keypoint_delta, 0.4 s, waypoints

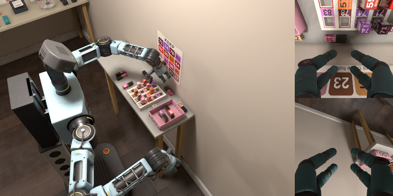R 60 1042 471, 28 88 37, -80 0 60, 27, tips 19 -22 131, 19 21 131, -19 21 131, -19 -21 131. L 58 1103 1040, 31 93 20, -52 0 85, 26, tips 18 21 131, 19 -21 131, -19 -20 131, -19 21 131. Base. Camera 1228, -3 78 62, 100 4 0

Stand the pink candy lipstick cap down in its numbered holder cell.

R500500501503500497495500502t500500500i500500500m500500500r500500500 L517547475502499498498499506t500501500i500500500m500500500r500499500 B500500500
